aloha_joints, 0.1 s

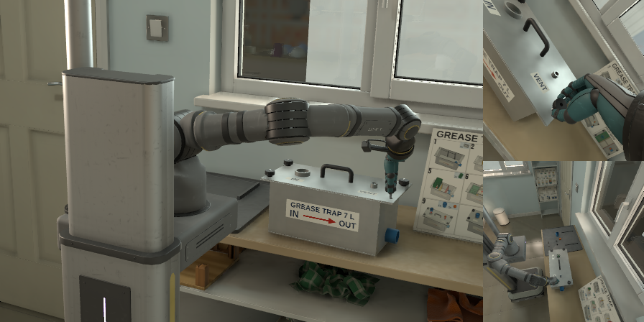R joints 98 74 77 73 -42 56 -52, 413 -399 182, 1 0 -100, 98 21 1, 19, tips 11 23 104, 17 55 105, 3 55 104. Torso joints 575. Base. Camera -1167 -706 692, 88 39 -28, 42 -91 3
[1.716, 1.296, 1.337, 1.267, -0.737, 0.977, -0.901, 0.24, 0.011, 0.023, 0.104, 0.017, 0.055, 0.105, 0.003, 0.055, 0.104, 0.575, 0.000, 0.000, 0.000]

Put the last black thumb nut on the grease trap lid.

[1.723, 1.295, 1.338, 1.271, -0.735, 0.981, -0.904, 0.05, 0.014, 0.040, 0.099, 0.017, 0.044, 0.101, 0.003, 0.051, 0.103, 0.575, 0.000, 0.000, 0.000]
